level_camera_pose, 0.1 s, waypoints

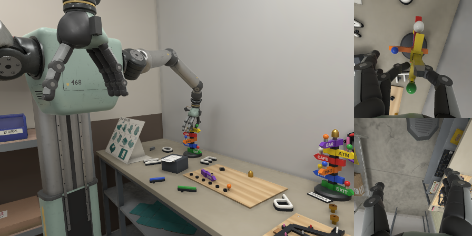R -181 -1 471, 0 100 0, 63 0 78, 126, tips 0 -75 145, 23 74 147, 0 74 147, -23 74 147. L 104 285 1579, -11 99 12, 74 0 67, 15, tips 0 19 146, 23 -77 145, 0 -14 146, -23 -77 145. Base. Camera 485, -1 13 99, 100 4 0
R455500368500600500563500578126t500500500i500500500m500500500r500500500 L526571645489599512574500567015t500500500i500500500m500500500r500500500 B500500500

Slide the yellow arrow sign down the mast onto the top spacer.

L526569644489599512575500566037t500511499i500482489m500488501r500480487
